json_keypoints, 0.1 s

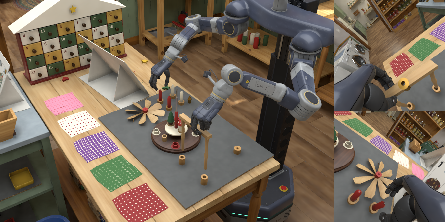R 469 -301 112, 0 1 -100, 100 -7 0, 44, tips 14 17 125, 24 76 126, 6 76 125, -10 40 66, -22 39 59. L 634 233 263, -1 0 -100, -100 -1 1, 16, tips 15 -30 124, 23 -61 125, 6 -61 125, -10 -43 56, -22 -42 51. Base. Camera 1349 1079 1166, -44 -67 -60, -83 55 0
{"right": {"points": [469.4, -301.4, 232.4, 437.6, -298.4, 112.4, 501.0, -303.0, 112.4], "thumb": [14.4, 17.4, 124.5], "index": [23.7, 75.8, 125.6], "middle": [6.0, 76.3, 125.4], "ring": [-9.8, 40.3, 65.8], "little": [-21.7, 38.8, 59.0]}, "left": {"points": [635.0, 233.1, 383.0, 616.2, 233.1, 263.1, 652.5, 233.6, 262.9], "thumb": [15.2, -29.5, 124.2], "index": [22.9, -61.0, 125.1], "middle": [5.9, -60.6, 125.2], "ring": [-10.5, -42.5, 55.9], "little": [-22.1, -41.8, 50.6]}, "base": [0.0, 0.0, 0.000]}

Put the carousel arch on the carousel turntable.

{"right": {"points": [469.3, -301.7, 232.4, 437.6, -298.7, 112.4, 500.9, -303.3, 112.3], "thumb": [14.5, 17.5, 124.5], "index": [23.7, 76.0, 125.6], "ring": [-9.9, 40.2, 65.8], "little": [-21.2, 38.8, 58.3]}, "left": {"points": [632.2, 214.8, 390.2, 620.8, 216.4, 270.2, 642.3, 213.8, 270.1], "thumb": [18.0, -54.4, 114.8], "index": [21.3, -47.2, 120.2], "middle": [5.3, -47.2, 119.4], "ring": [-10.7, -42.8, 55.7], "little": [-21.4, -41.0, 51.3]}}
